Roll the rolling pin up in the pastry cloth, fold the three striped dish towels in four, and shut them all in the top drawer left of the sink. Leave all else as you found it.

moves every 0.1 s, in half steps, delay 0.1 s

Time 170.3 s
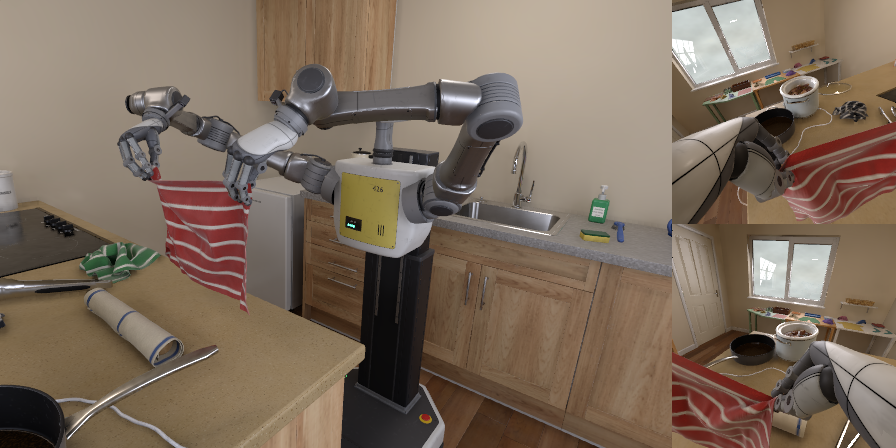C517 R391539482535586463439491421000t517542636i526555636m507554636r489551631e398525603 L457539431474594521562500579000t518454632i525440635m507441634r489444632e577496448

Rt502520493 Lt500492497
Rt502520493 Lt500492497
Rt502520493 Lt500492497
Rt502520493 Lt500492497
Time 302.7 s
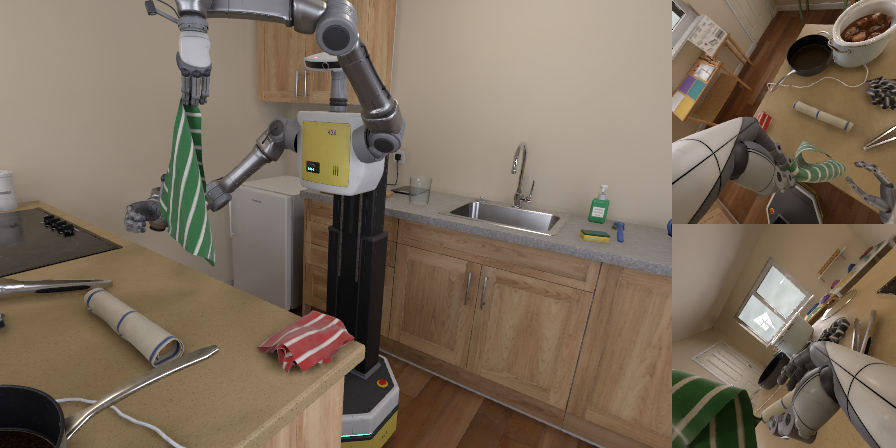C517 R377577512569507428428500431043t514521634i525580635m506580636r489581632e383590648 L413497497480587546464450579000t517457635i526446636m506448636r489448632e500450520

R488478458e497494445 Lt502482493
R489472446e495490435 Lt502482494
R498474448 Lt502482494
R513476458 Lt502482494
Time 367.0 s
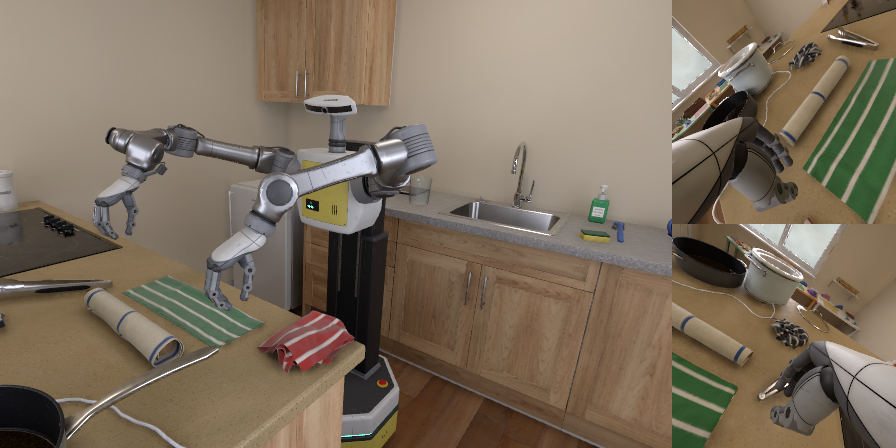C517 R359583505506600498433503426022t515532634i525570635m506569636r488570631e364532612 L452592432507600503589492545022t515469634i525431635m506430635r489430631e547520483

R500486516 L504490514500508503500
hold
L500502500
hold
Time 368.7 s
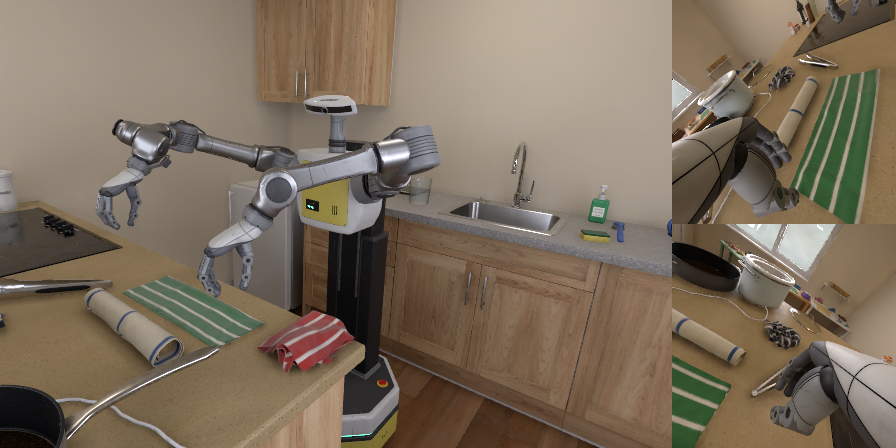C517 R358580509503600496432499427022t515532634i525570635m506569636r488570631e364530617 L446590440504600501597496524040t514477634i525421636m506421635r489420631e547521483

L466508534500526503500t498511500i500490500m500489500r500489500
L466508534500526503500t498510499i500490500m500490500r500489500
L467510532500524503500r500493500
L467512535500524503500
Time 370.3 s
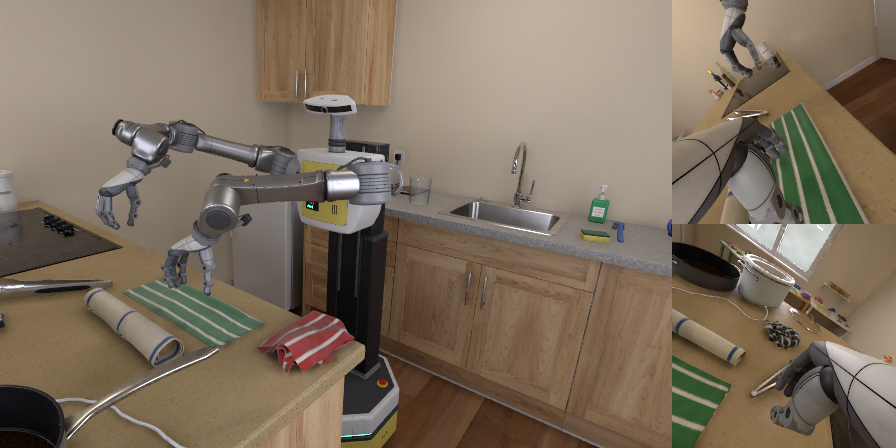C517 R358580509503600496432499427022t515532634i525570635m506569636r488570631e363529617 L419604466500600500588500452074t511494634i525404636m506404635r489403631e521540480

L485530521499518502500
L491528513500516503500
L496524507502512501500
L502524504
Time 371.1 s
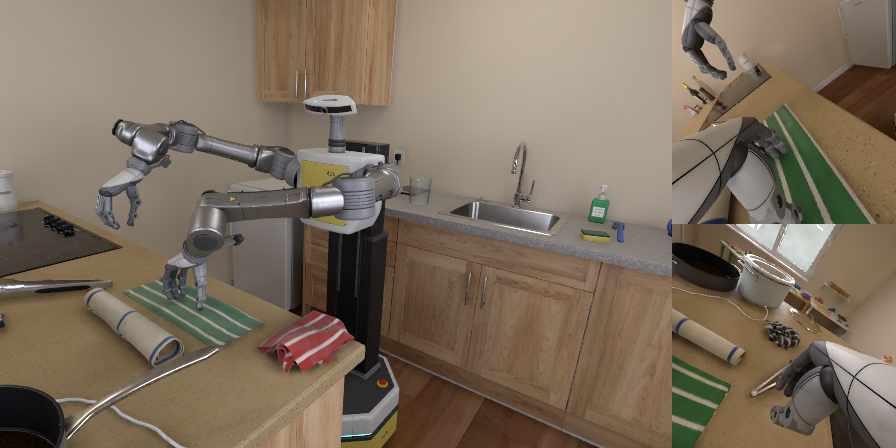C517 R358580509503600496432499427022t515532634i525570635m506569636r488570631e364529617 L415615471499600501579501438074t511494634i525404636m506404635r489403631e514550481

hold
hold
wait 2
L503500500
L503500497
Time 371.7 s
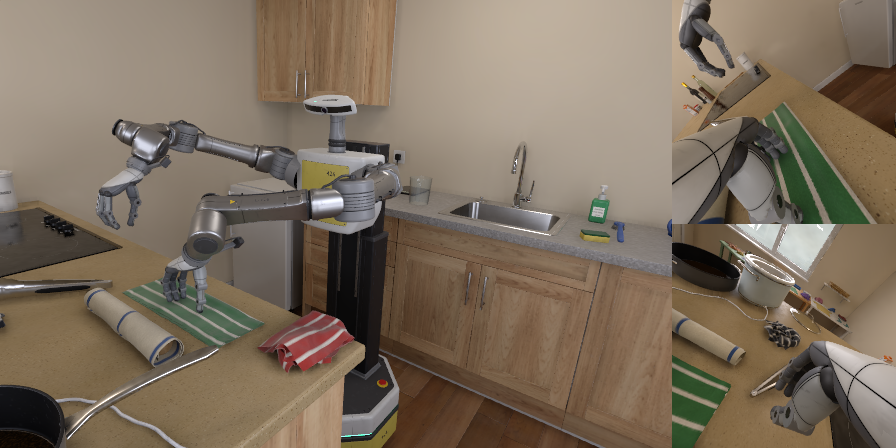C517 R358580509503600496432499427022t515532634i525570635m506569636r488570631e364530617 L414617471499600501579501439074t511494633i525404636m506404635r489403631e514550481

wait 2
Lt500497501r500501500
Lt501493500i500504500m500505500r500505500
Lt502490500i500507500m500508500r500508500
Lt502489500i500510500m500511500r500510500
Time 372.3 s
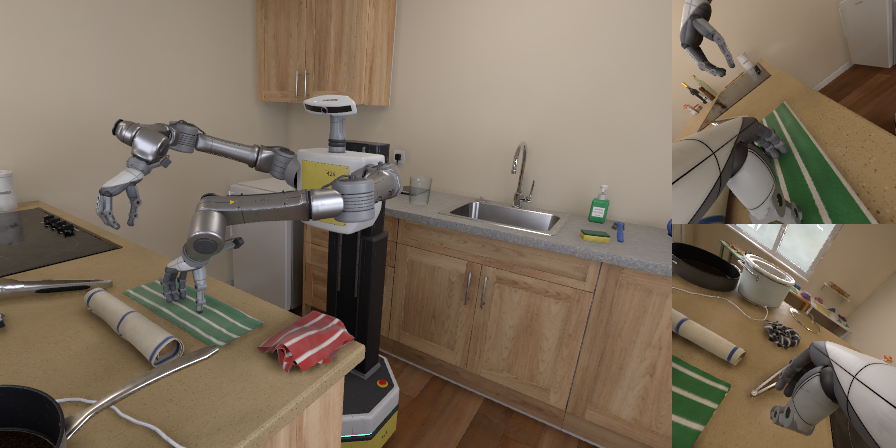C517 R358580509503600496432499427022t515532634i525570635m506569636r488570631e364530617 L415617470499600501579501439071t512492634i525405636m507404635r489405631e514551481

Lt502489500i500511500m500511500r500510500
Lt502490500i500511500m500511500r500510500
L503502503t501491500i500511500m500511500r500511500
Lt501491500i500511500m500511500r500511500
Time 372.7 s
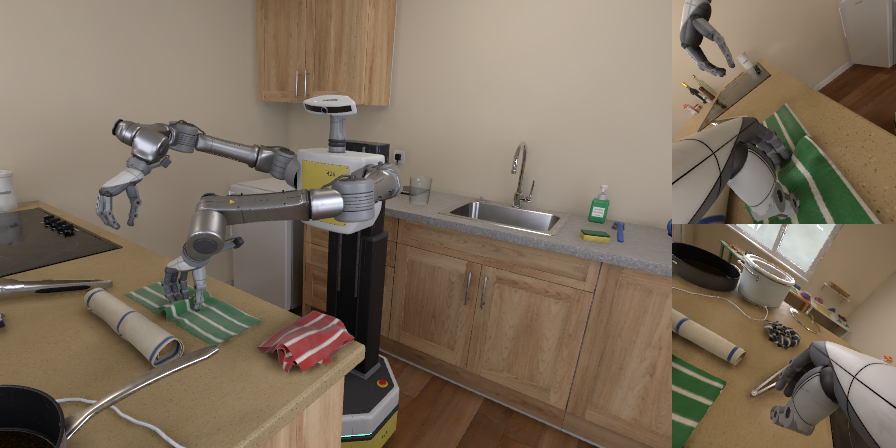C517 R358580509503600496432499427022t515532634i525570635m506569636r488570631e364530617 L414616470499600501579501439046t514480634i525418636m507418635r489417631e514551481

Lt501491500i500511500m500511500r500511500
Lt501491500i500506500m500505500r500505500
Lt501495500i500506500m500505500r500505500
hold
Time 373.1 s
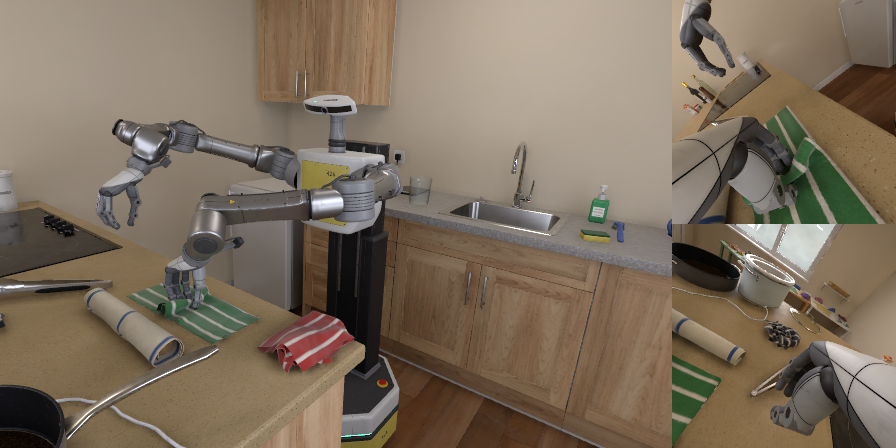C517 R358579509503600496432499427022t515532634i525570635m506569636r488570631e363530617 L415616470499600501579501439023t515470634i525430636m507430635r489430631e514551481

Lt501497500
Lt500496499i499504499r500504500
Lt501490498i499506498m500503499r500506500
Lt501486496i499509497m500504498
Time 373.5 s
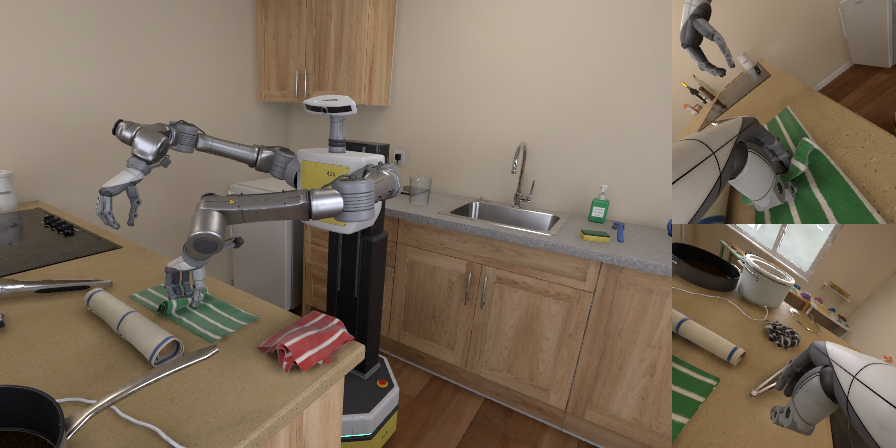C517 R358580509503600496432499427022t515532634i525570635m506569636r488570631e363530617 L414616470499600501579501439017t516467634i525434636m507433635r489434631e514551481

Lt501488497m500504499
Lt500494498r500502500
Lt499498500i499502500r500502500
Lt499500500i500502500r500502500
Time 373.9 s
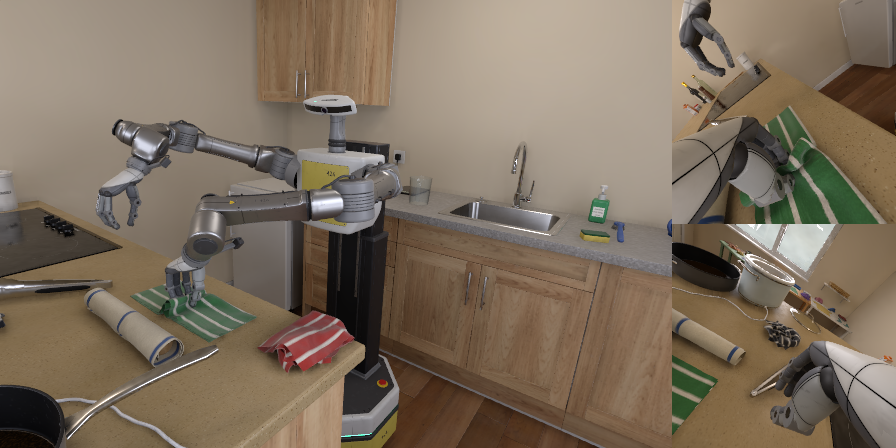C517 R358580509503600496432499427022t515532634i525570635m506569636r488570631e364530617 L415617470499600501579501439004t517458632i524439634m507437634r489440632e514551481

Lt499501500i500501500r500502500
Lt499502501m500500501
Lt499502501i500500501m500499501
hold
Lt500495499i500503500m500501500r500502500
Lt501489497i499506498m500503499
Lt501489497i499507498m500504499
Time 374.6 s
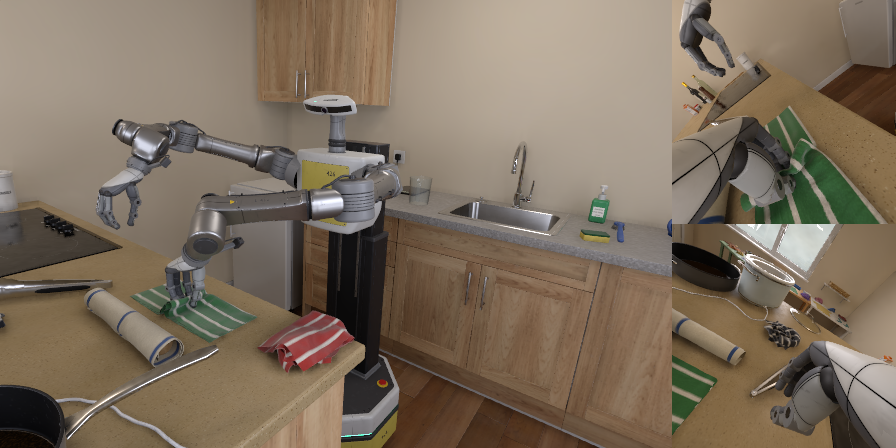C517 R358579509503600496432499427022t515532634i525570635m506569636r488570631e363530617 L415617470499600501579501439005t517460633i525441635m506438635r489442632e514551481

Lt501490497m500504499r500502499
Lt501489496
Lt501489496i499507497r500502500
Lt501489496m500503499
Lt501489496
Lt501489496
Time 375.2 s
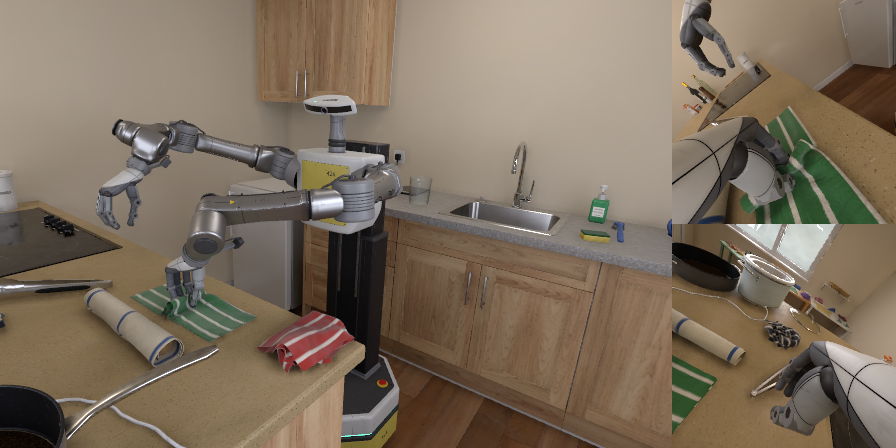C517 R358580509503600496432499427022t515532634i525570635m506569636r488570631e364530617 L414617470499600501579501439001t517459633i525442635m507440635r489444632e514551481

L503498503t501489497
L503484503t501489497
L502466501t501489496e493482505
L502452501t501488496i499508498m499504499r500501499e489476504
L503448503t501488496e493476505
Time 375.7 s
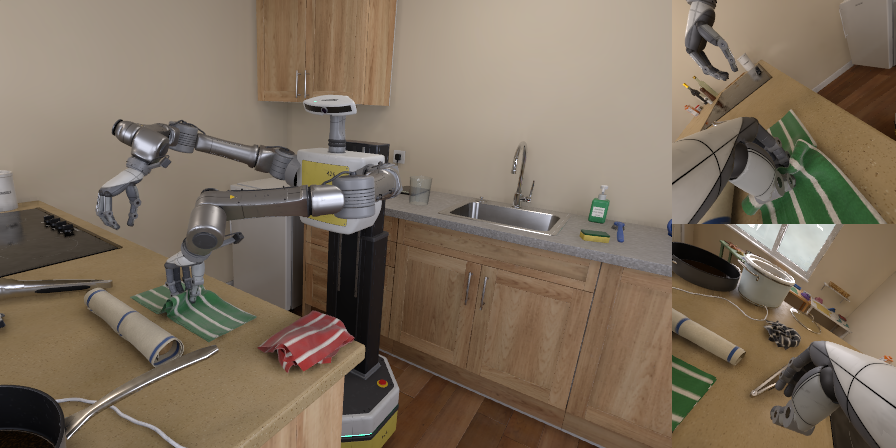C517 R358580509503600496432500427022t515532634i525570635m506569636r488570631e364530617 L414612470499600501579501439001t517458633i525441635m507440635r489445632e514549481

L503442503t501488496r500501500e493476505
L503436500t501487496i498508497m500504498r500502500e492474506
L501426498t501487496e491472508
L503422500t501487496i498508497e489468509
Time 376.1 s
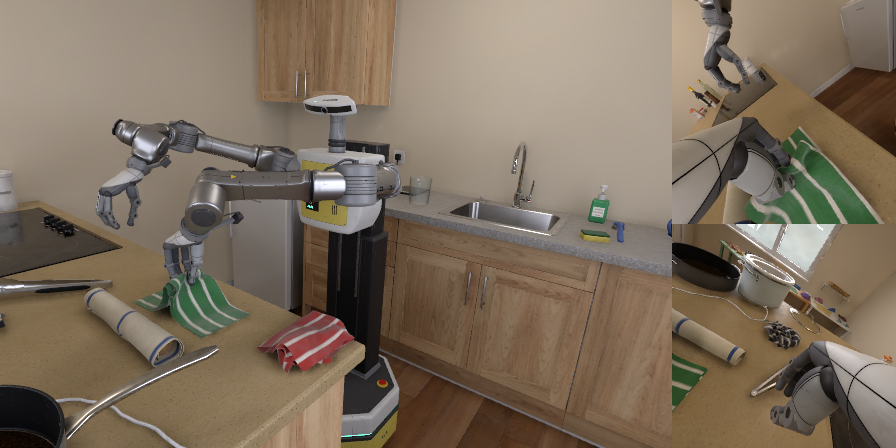C517 R358580509503600496432499427022t515532634i525570635m506569636r488570631e364529617 L415600470499600501579501439001t517459634i525442635m506441635r489446631e514542482

L504418501t501487496
L504418498t501487496i498509497
L505424497t501487495m500505498
L505432497t501487495
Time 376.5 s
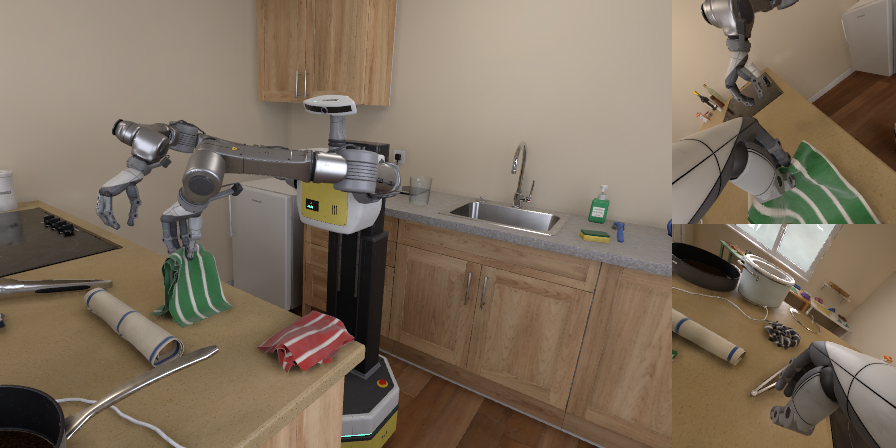C517 R358580509503600496432499427022t515532634i525570635m506569636r488570631e364529617 L415583470499600501579501439001t517459634i525442636m506441635r489447631e514534483

L505448497t501486495r500501500e484476513
L505462497498498499500t501486495
L507476492498486499500t501486495
L509484489500474500500t501486495
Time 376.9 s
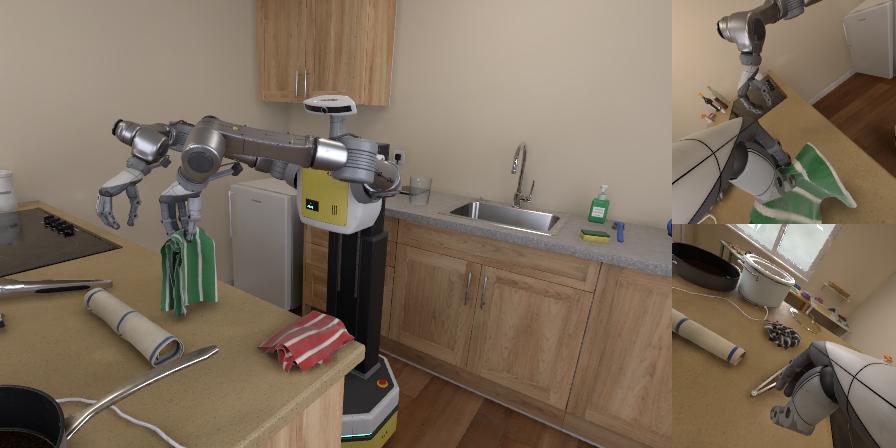C517 R358580509503600496432499427022t515532634i525570635m506569636r488570631e364530617 L415573468500600500580500440001t517459634i525442636m507441635r489447631e514528485

L515488486500470500500t501486495
L519490482500468500500t501486495
L518492476499468502500t501486495
L521492473499468502500t501486495
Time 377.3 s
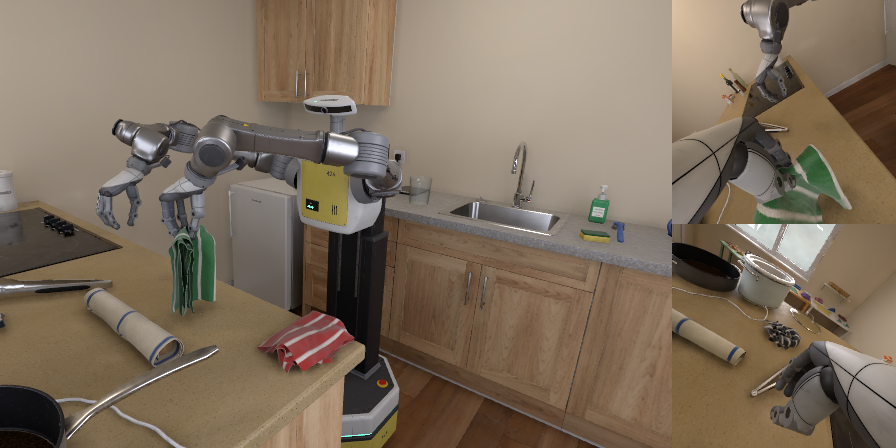C517 R358580509503600496432499427022t515532634i525570635m506569636r488570631e364530617 L418571464500600500592500460001t517459634i525442636m507441635r489448631e520525484

L522492471500468500500t501486495e523482501
L523492470500468500500t501486495
L525492468498468499500t501486495
L525496468498468499500t501486495
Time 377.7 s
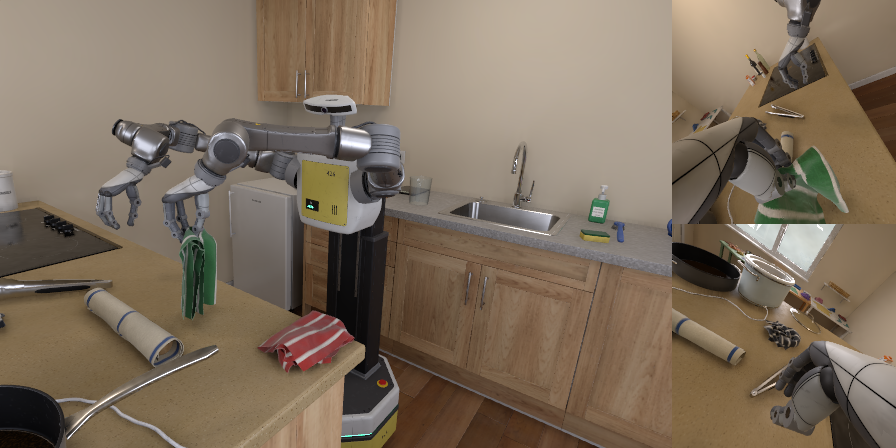C517 R358580509503600496432499427022t515532634i525570635m506569636r488570631e364529617 L422570458500600501599500483001t517459634i525442636m507441635r489448631e527521484

L522494469499468502500t501486495
L521494470499468502500t501486495
L521496470497468500500t501486495
L518498473497468500500t501486495e505482507
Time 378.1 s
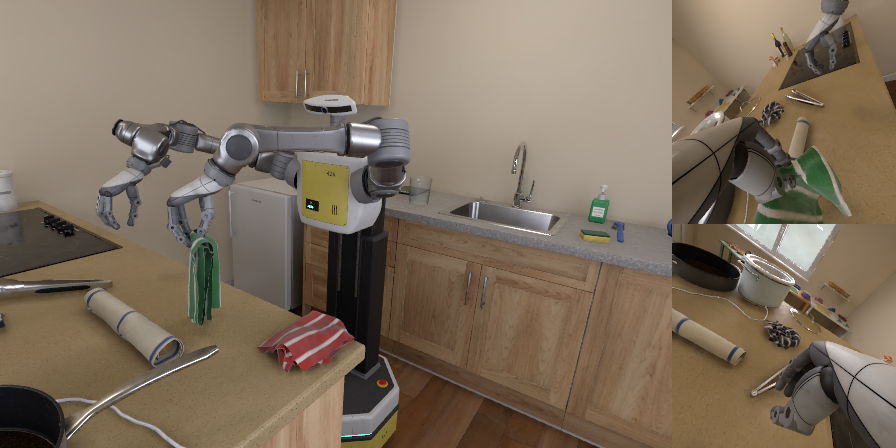C517 R358580509503600496432499427022t515532634i525570635m506569636r488570631e363529617 L427569450500600500600500507001t517459634i525442636m507441635r489448631e533517485

L517498478499468502500t501486495e506480508
L515498479497468503500t501486495e506482508
L513500479496468505500t501486495
L514498478496468505500t501486495
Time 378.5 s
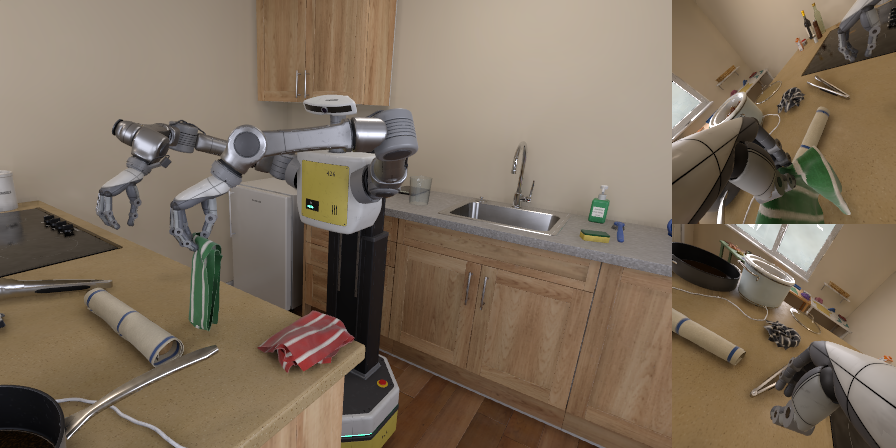C517 R358580509503600496432499427022t515532634i525570635m506569636r488570631e363529617 L429569445499600499595501530001t517459634i525442636m507441635r489448631e536513486

L514500478497468503500t501486495
L513500479496468505500t501486495
L511502478496468505500t501486495
L511502481496468505500t501486495e489488506
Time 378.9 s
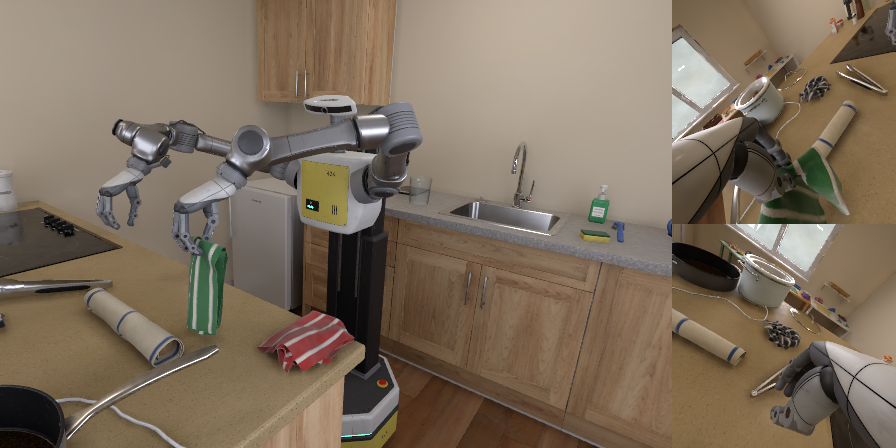C517 R358580509503600496432499427022t515532634i525570635m506569636r488570631e364530617 L432569439496600496585505552001t517459634i525442636m507441635r489448631e538509488

L511504481496468505500t501486495
L509504481496468505500t501486495
L510504479497468503500t501486495
L509504481497470503500t501486495
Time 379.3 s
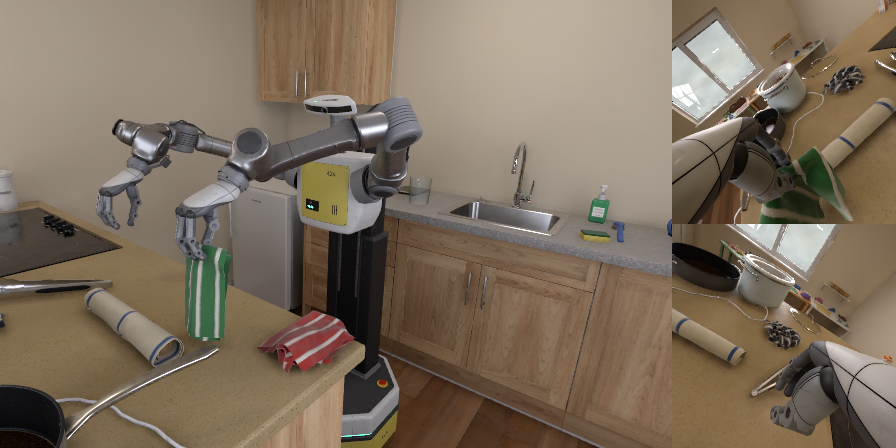C517 R358580509503600496432499427022t515532634i525570635m506569636r488570631e364530617 L433570434494600493570509571001t517459634i525442636m507441635r489448631e537507489

L506504490497480503500t501486495
L503500497t501486495
Lt501486495
Lt501486495
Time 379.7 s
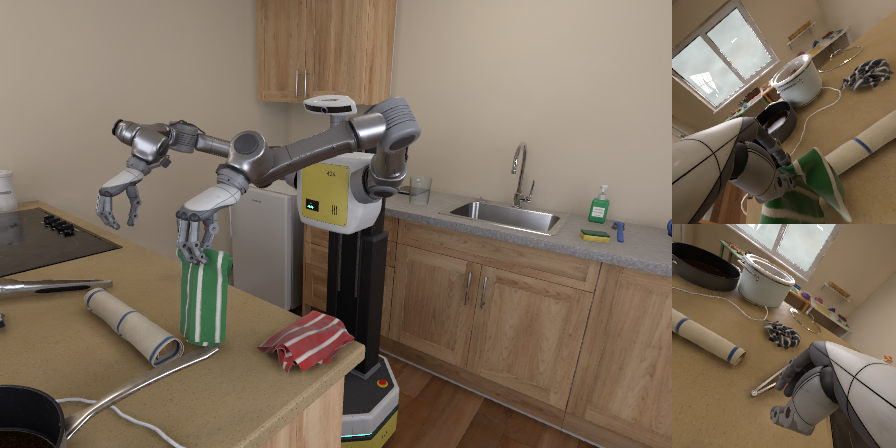C517 R358580509503600496432499427022t515532634i525570635m506569636r488570631e364530617 L434571432494599492561511578001t517459634i525442636m507441635r489448631e536507489

Lt501486495
Lt501486495
Lt501486495
Lt501486495
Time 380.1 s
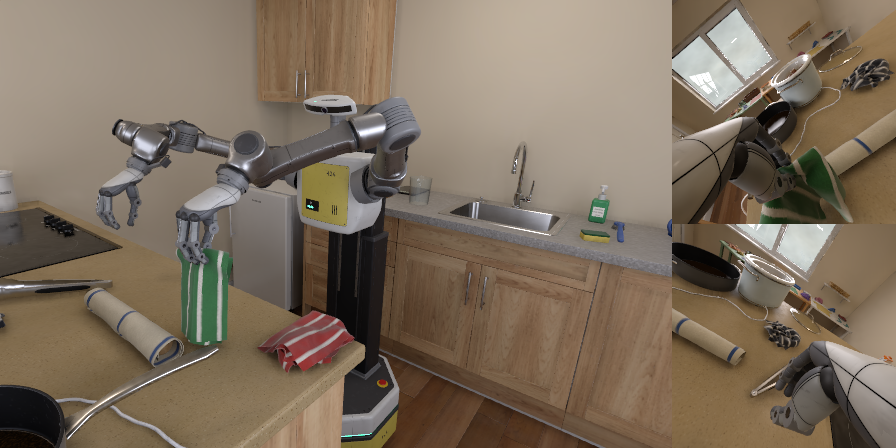C517 R358580509503600496432499427022t515532634i525570635m506569636r488570631e364530617 L434571432494599491561511578001t517459634i525442636m507441635r489448631e536507489

Lt501486495
Lt501486495
Lt501486495
Lt501486495
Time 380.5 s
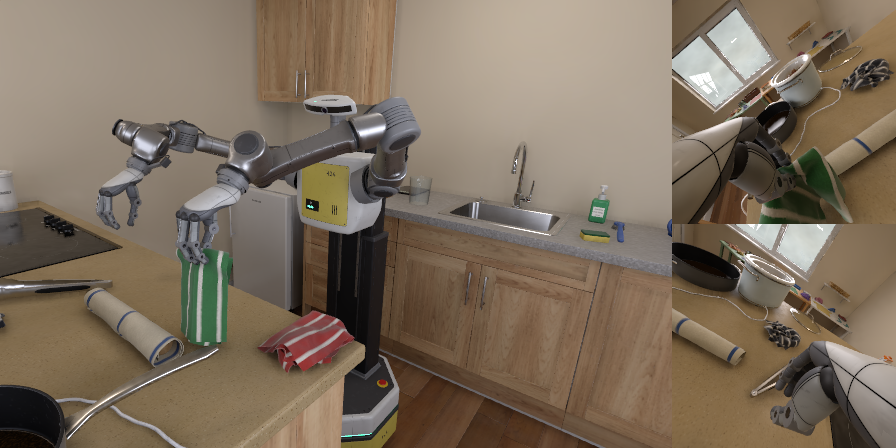C517 R358580509503600496432499427022t515532634i525570635m506569636r488570631e364530617 L434571432494599491561511578001t517459634i525442636m507441635r489448631e536507489

Lt501486495
Lt501486495
Lt501486495
Lt501486495
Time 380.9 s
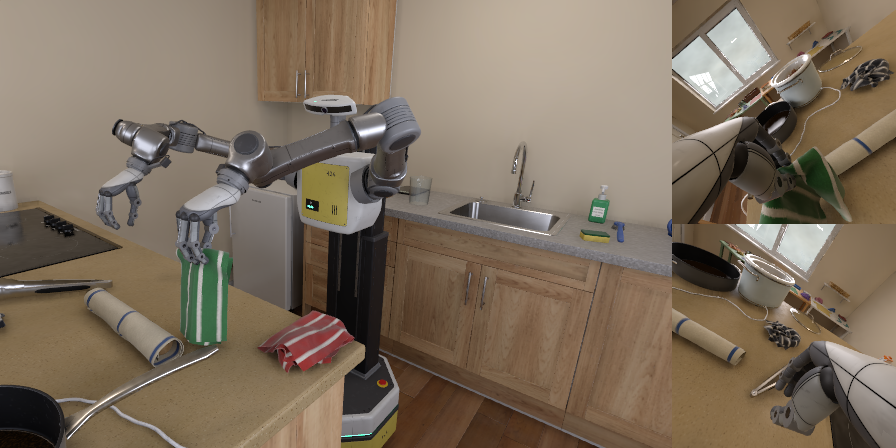C517 R358580509503600496432499427022t515532634i525570635m506569636r488570631e364530617 L434571432494599491561511578001t517459634i525442636m507441635r489448631e536507489

Lt501486495
Lt501486495
Lt501486495
Lt501486495
L502498504t501486495e494514492
L502500504t501486495e504536480
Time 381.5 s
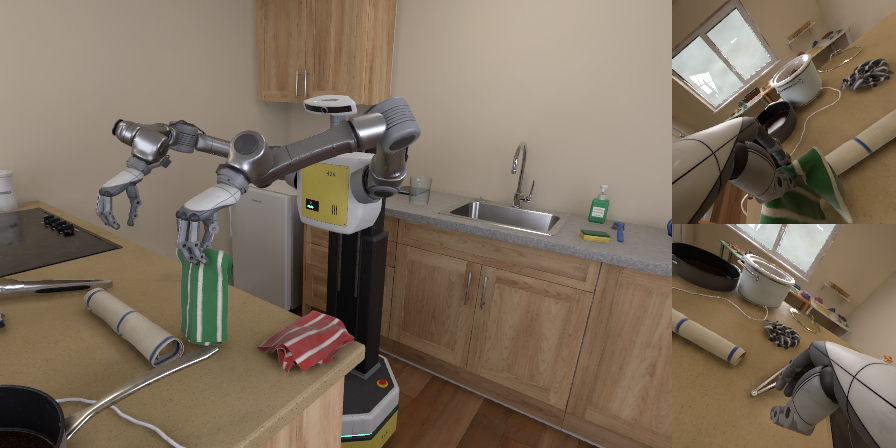C517 R358580509503600496432499427022t515532634i525570635m506569636r488570631e363530617 L434571432494599491561511578001t517459634i525442636m507441635r489448631e536507489

Lt501486495e508554472
Lt501486495e508560472
Lt501486495e504560474
Lt501486495e500560476
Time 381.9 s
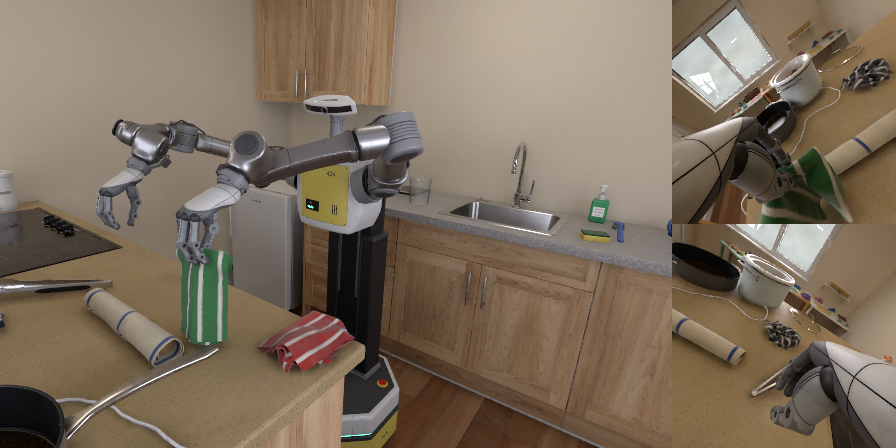C517 R358580509503600496432499427022t515532634i525570635m506569636r488570631e363530617 L434571432494599491561511578001t517459634i525442636m507441635r489448631e539516485

Lt501486495e498564477
Lt501486495e496562480
L502498501t501486495
Lt501486495
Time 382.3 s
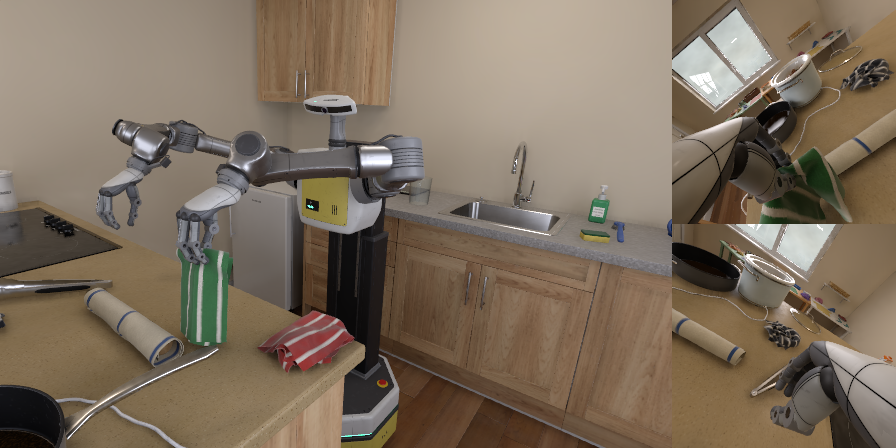C517 R358579509503600496432499427022t515532634i525570635m506569636r488570631e363529617 L434571432494599491561511578001t517459634i525442636m507441635r489448631e540528480

Lt501486495
Lt501486495
Lt501486495
Lt501486495
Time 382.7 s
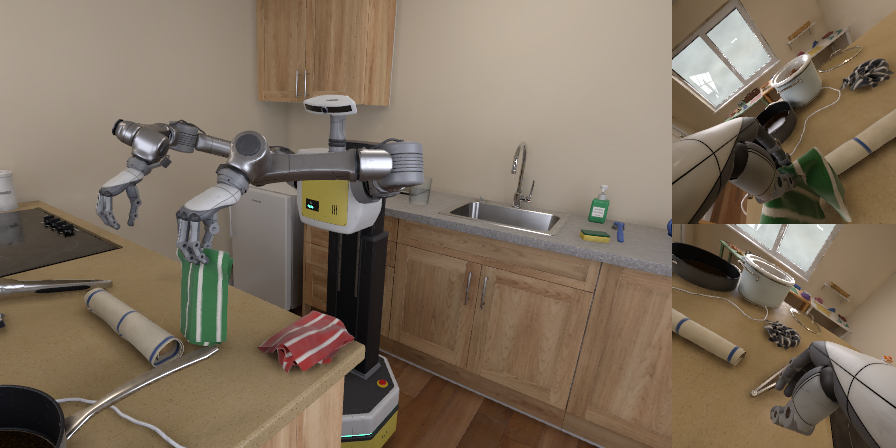C517 R358580509503600496432499427022t515532634i525570635m506569636r488570631e363529617 L434571432494599491561511578001t517459634i525442636m507441635r489448631e540529480

Lt501486495
Lt501486495
Lt501486495
Lt501486495
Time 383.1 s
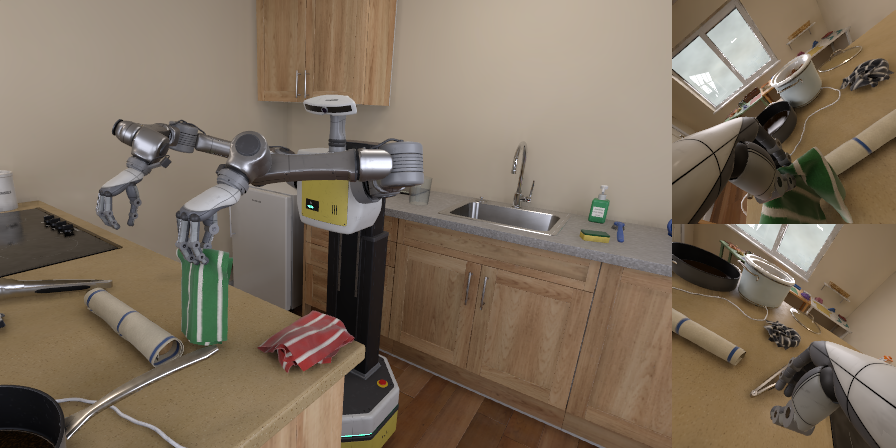C517 R358580509503600496432499427022t515532634i525570635m506569636r488570631e363529617 L434571432494599491561511578001t517459634i525442636m507441635r489448631e540529480

Lt501486495
Lt501486495
Lt501486495
Lt501486495
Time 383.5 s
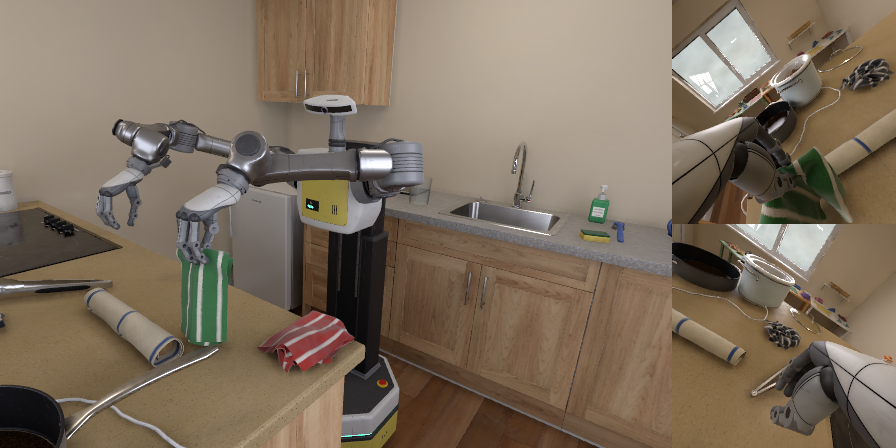C517 R358580509503600496432499427022t515532634i525570635m506569636r488570631e364529617 L434571432494599491561511578001t517459634i525442636m507441635r489448631e540529480

Lt501486495
Lt501486495
Lt501486495
Lt501486495
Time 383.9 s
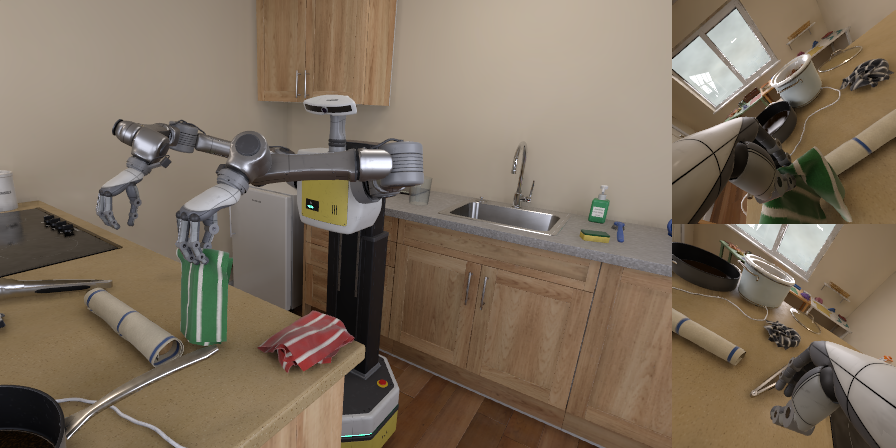C517 R358580509503600496432499427022t515532634i525570635m506569636r488570631e364529617 L434571432494599491561511578001t517459634i525442636m507441635r489448631e540529480

Lt501486495
L505496504498510499500t501486495
L505494507497524497500t501486495
L506494508496532499500t501486495
L506494508496536499500t501486495
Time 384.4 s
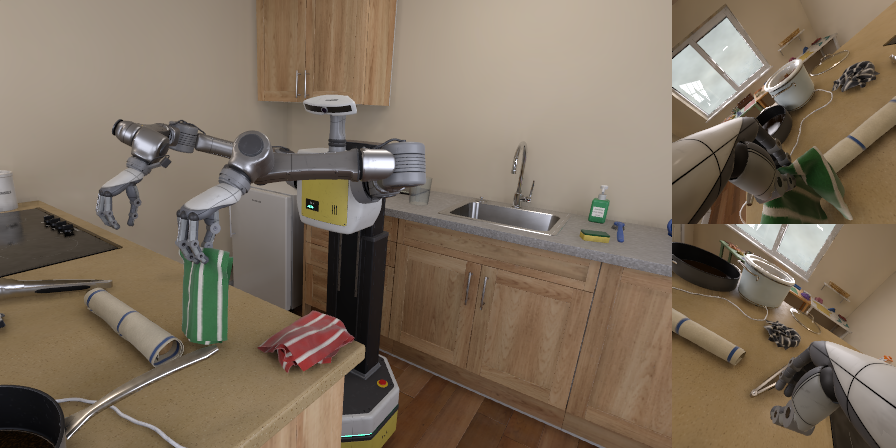C517 R358580509503600496432499427022t515532634i525570635m506569636r488570631e363529617 L434571432494599491570511571001t517459634i525442636m507441635r489448631e542529480

L506492508496536499500t501486495
L505492507494536498500t501486495
L505494507495534496500t501486495
L505496507497534497500t501486495
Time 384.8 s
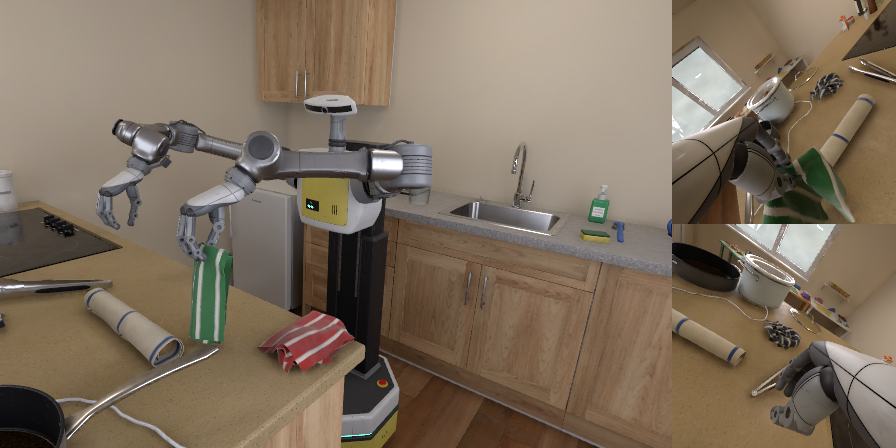C517 R358579509503600496432499427022t515532634i525570635m506569636r488570631e363529617 L435570433493599488586512549001t517459634i525442636m507441635r489448631e546530480

L505494507497536497500t501486495
L506494508496536499500t501486495
L505494510496534499500t501486495
L505496507497534497500t501486495
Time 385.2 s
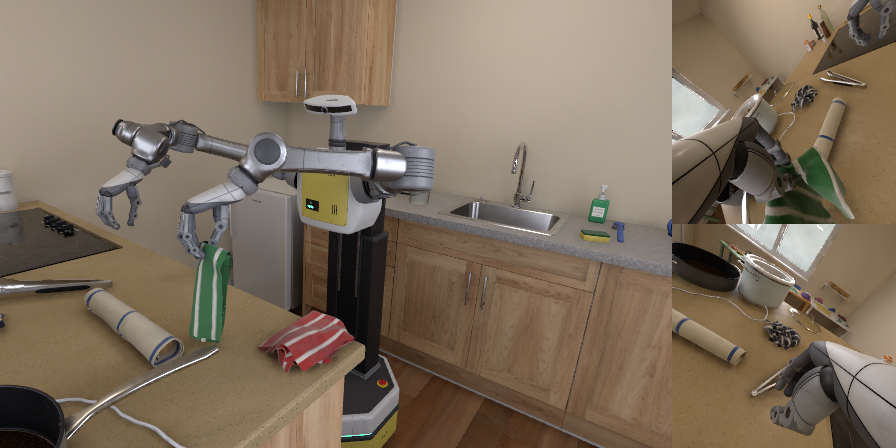C517 R358580509503600496432499427022t515532634i525570635m506569636r488570631e363529617 L436569434491599487596512525001t517459634i525442636m507441635r489448631e547531479

L503496505495536496500t501486495
L505496507495536496500t501486495
L505496507495534496500t501486495
L505498507494534498500t501486495
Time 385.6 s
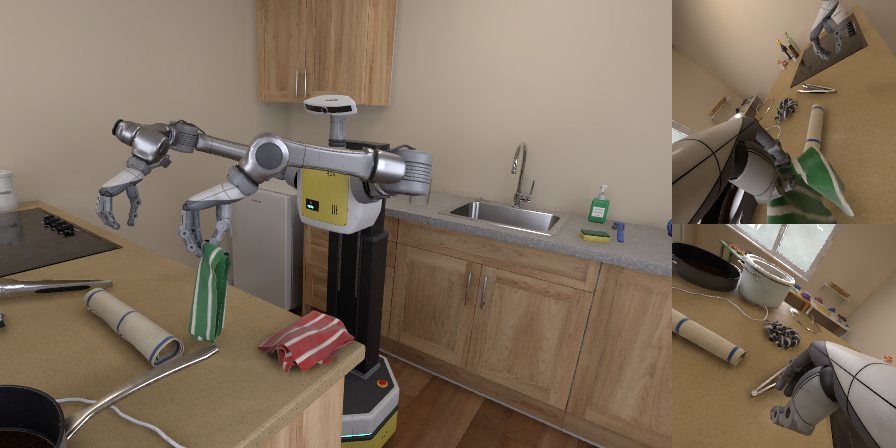C517 R358580509503600496432499427022t515532634i525570635m506569636r488570631e363529617 L437569435490599486600510499001t517459634i524442636m507441635r489448631e545533479

L505498507494534498500t501486495e473508498
L505498507491534495500t501486495e473506501
L502496507488534495500t501486495e470504501
L502498507488534495500t501486495
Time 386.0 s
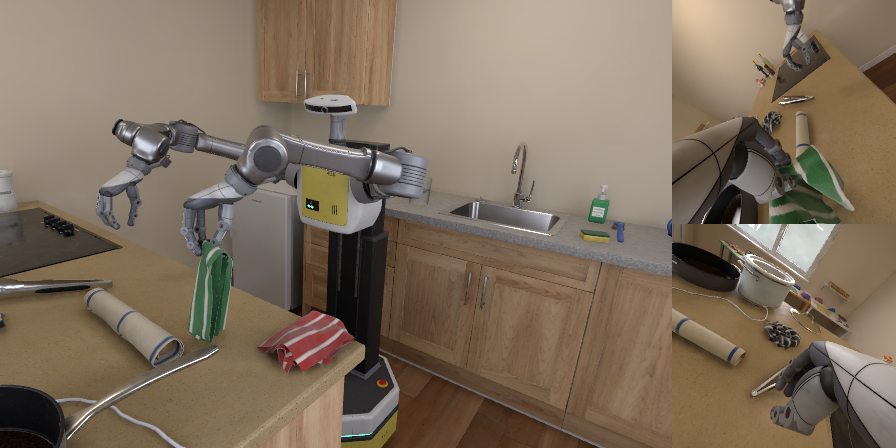C517 R358580509503600496432499427022t515532634i525570635m506569636r488570631e363529617 L437569436489598483596506473001t517459634i524442636m507441635r489448631e542534479

L503498508490532496500t501486495
L505498507489532498500t501486495
L506498505487534497500t501486495
L505498507488534495500t501486495
